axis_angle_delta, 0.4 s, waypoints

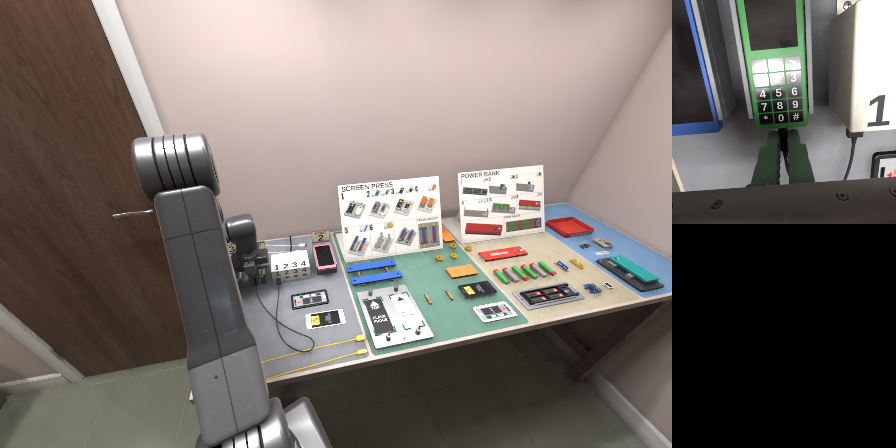R 569 -135 848, -1 0 -100, -33 -94 0, 7. Base. Camera -94 -46 1516, 70 -43 -58, -52 -85 0

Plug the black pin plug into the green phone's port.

position: 1.0 -0.3 0.1; rotation: -0.31 -0.95 0.00 0.4; gripper: 0.0
